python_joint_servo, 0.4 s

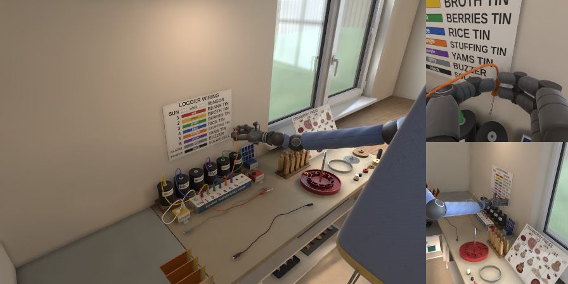R joints 46 41 -70 86 16 -10 148, 1041 -158 276, 90 43 -8, 44 -90 2, 1, tips 0 -14 159, 15 10 160, -15 11 161. Torso joints 908. Base. Camera -91 650 937, 76 -45 -46, -52 -85 -3
arm.servo_j([0.801, 0.717, -1.221, 1.505, 0.276, -0.179, 2.579])
arm.gripper.move(0.001)
arm.move_thumb(0.000, -0.014, 0.159)
arm.move_index(0.015, 0.010, 0.160)
arm.move_middle(-0.015, 0.011, 0.161)
torso.move(0.908)
base.move(0.000, 0.000, 0.000)

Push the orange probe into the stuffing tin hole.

arm.servo_j([0.781, 0.708, -1.233, 1.486, 0.336, -0.151, 2.508])
arm.gripper.move(0.000)
arm.move_thumb(0.000, 0.001, 0.150)
arm.move_index(0.015, -0.001, 0.154)
arm.move_middle(-0.015, -0.002, 0.154)
